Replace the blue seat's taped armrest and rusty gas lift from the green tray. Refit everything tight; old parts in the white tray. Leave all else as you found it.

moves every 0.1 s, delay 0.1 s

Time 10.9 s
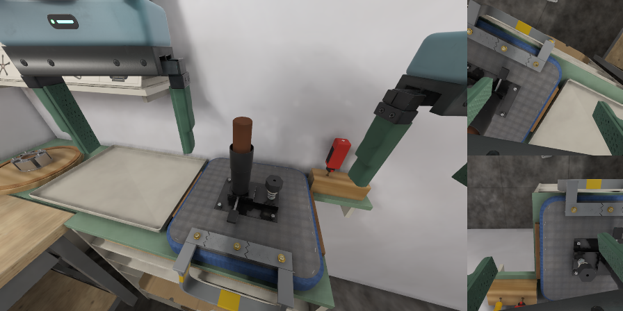C535 R552529278500600501400500504110e619491243 L472523286500600500400500499110e404503277 E500535

R508495503503504502500e505499488
R510494503503505502500e506501488
R512493504503506503500e507501486
R513493504503506503500e508501485
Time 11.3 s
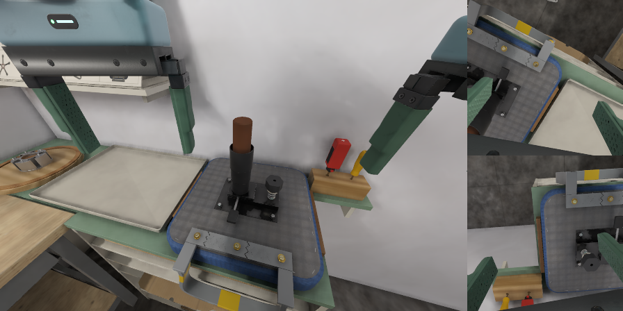C535 R557526279496600505401496511110e622491238 L472523286500600500400500499110e404503277 E500535

R514492504503506504500e508502484
R516491504504507504500e509503482
R517491504504507505500e509505481
R518490504505507505500e510505480
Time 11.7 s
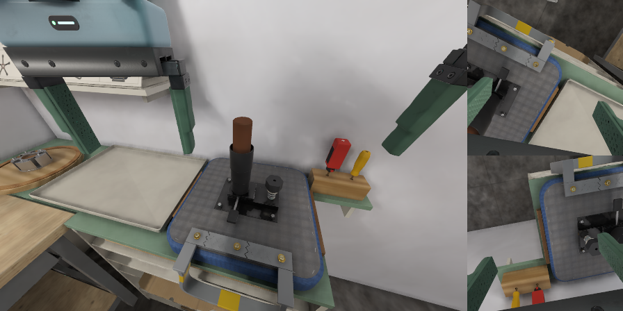C535 R563522281490599511403488520110e626492230 L472523286500600500400500499110e404503277 E500535

R520490504505508506500e511507480
R522489504505508506500e511509479
R523491503504508507500e511511480
R523491503505508508500e512513479
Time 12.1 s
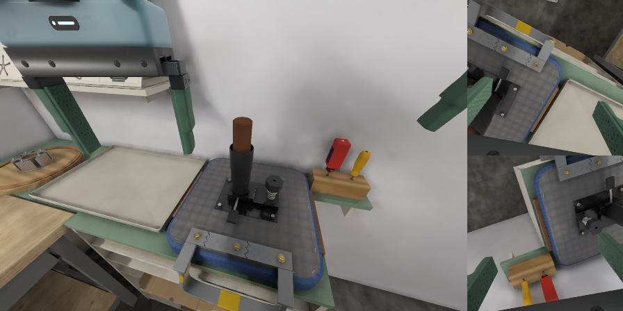C535 R572518283483597519407477530110e630496222 L472523286500600500400500499110e404503277 E500535

R524490502506507509500e512514479
R525492502505507509500e512517481
R525493502505507509500e511518483
R524494502505507510500e511520484
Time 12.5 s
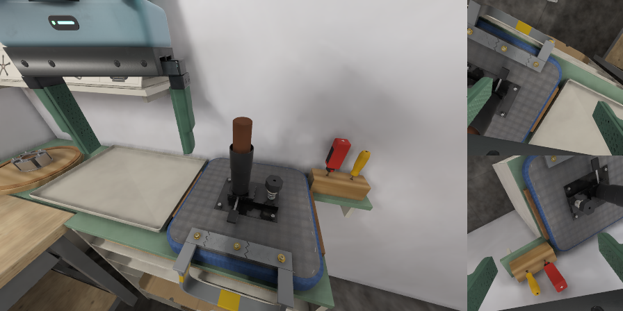C535 R583515284472592529415462537110e636504213 L472523286500600500400500499110e404503277 E500535

R524495502506506511500e512523485
R524496503506505511500e511524487
R523497504505504511500e510524490
R521499504505504511500e510525493
